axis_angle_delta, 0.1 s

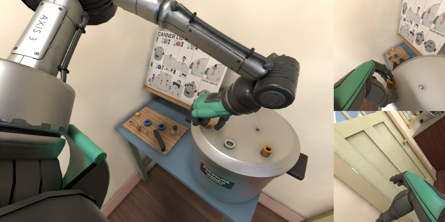R 366 -451 282, 96 22 -17, 23 -97 6, 96, tips 15 -12 123, 21 106 124, 4 106 125, -13 107 122, -28 104 102. L 407 152 282, 13 0 -99, -1 -100 0, 36, tips 15 -21 125, 24 -72 125, 6 -72 125, -10 -40 66, -21 -39 59. Base. Head 38 38. Camera 121 54 605, 54 48 -69, 61 -79 -7

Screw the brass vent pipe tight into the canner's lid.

right position: -0.1 -0.1 0.0; rotation: 0.67 -0.72 0.18 0.1
left position: 0.1 0.3 0.3; rotation: 0.11 -0.14 0.98 2.5; gripper: 3.6; thumb: 0.0 0.1 0.0; index: 0.0 0.1 0.0; middle: 0.0 0.0 0.0; ring: 0.0 0.0 0.0; little: 0.0 0.0 0.0
base: 0.0 0.0 0.0
